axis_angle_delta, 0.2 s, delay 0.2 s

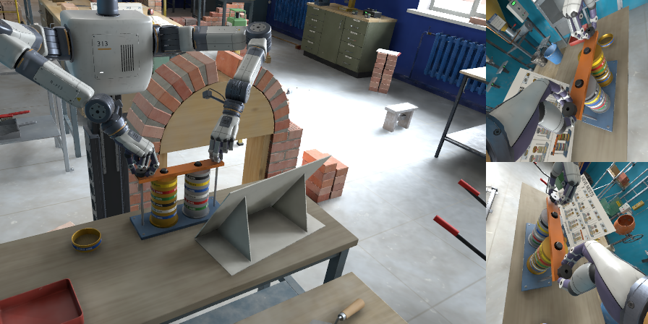R 539 -59 216, 0 -1 -100, 53 85 -1, 26, tips 15 26 124, 23 66 125, 6 67 125, -10 42 56, -22 41 51. L 540 201 216, 0 0 -100, -64 76 0, 26, tips 15 -26 124, 24 -67 125, 6 -66 125, -10 -43 56, -22 -42 51. Base. Camera 1555 -395 856, -72 50 -49, 52 85 10

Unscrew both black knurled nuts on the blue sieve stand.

right position: 0.1 -0.1 0.0; rotation: 0.03 0.00 1.00 23.5; gripper: 1.1; thumb: 0.2 2.3 -0.7; index: -0.1 -1.2 -0.4; middle: -0.1 -1.0 -0.4; ring: 0.0 0.0 0.0; little: 0.0 0.0 0.0
left position: 0.0 -0.1 0.0; rotation: 0.01 0.00 1.00 23.0; gripper: 1.1; thumb: 0.3 -2.2 -0.7; index: -0.2 1.1 -0.3; middle: 0.0 0.9 -0.3; ring: 0.0 -0.1 0.0; little: 0.1 0.1 0.1
base: 0.0 0.0 0.0
